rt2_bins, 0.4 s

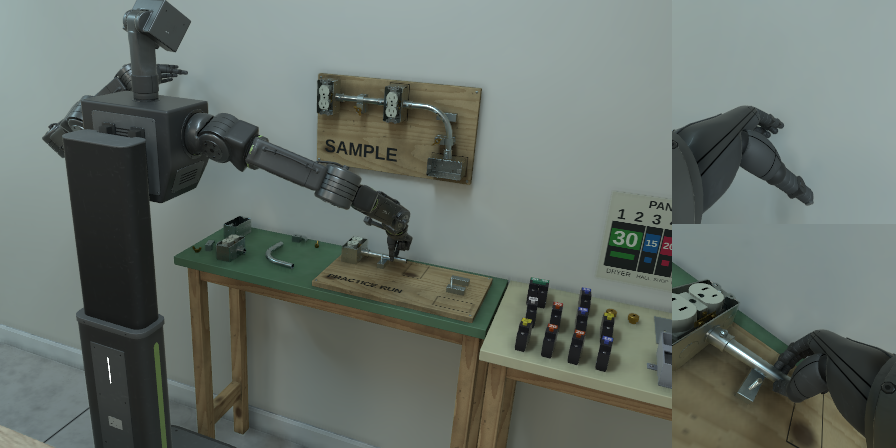R 481 -540 929, 1 11 -99, 100 -3 0, 10, tips 9 28 104, 20 51 105, 7 51 106, -8 34 48, -17 32 45. L 517 243 1416, 82 -57 -7, -58 -82 -1, 81, tips 13 10 103, 18 -89 104, 3 -89 105, -11 -90 102, -24 -88 86. Base. Camera -1200 -1085 1717, 85 37 -36, 41 -91 3

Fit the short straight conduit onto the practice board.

0 128 122 129 127 128 128 205 125 112 133 129 135 130 129 137 131 128 128 128 128 128 128 128 130 128 128 128 128 0 128 128 128 128 128 128 128 128 128 128 128 128 128 128 128 128 128 128
